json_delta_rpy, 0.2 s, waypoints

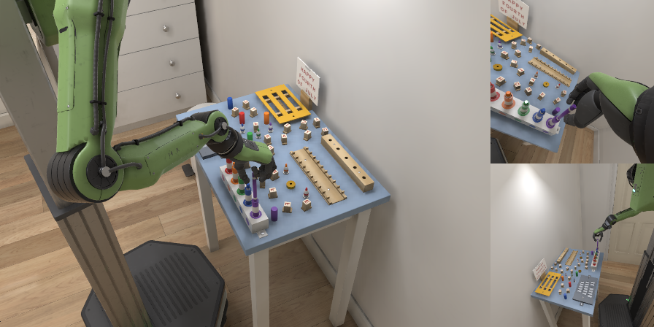R 267 -302 179, -1 1 -100, 96 -28 -2, 21, tips 15 29 125, 24 65 126, 6 65 125, -10 40 66. Base. Camera -153 -913 927, 40 61 -69, 81 -58 -4

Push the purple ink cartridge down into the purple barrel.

{"arm": {"position": {"x": 0.0, "y": 0.0, "z": 25.0}, "rotation": {"roll": 0.0, "pitch": -0.1, "yaw": 0.0}, "grip": 0.23, "thumb": {"thumb_x": 0.0, "thumb_y": 0.6, "thumb_z": 0.1}, "index": {"index_x": 0.0, "index_y": 0.1, "index_z": 0.0}, "middle": {"middle_x": 0.0, "middle_y": 0.4, "middle_z": 0.3}, "ring": {"ring_x": 0.0, "ring_y": 0.3, "ring_z": -0.1}}}
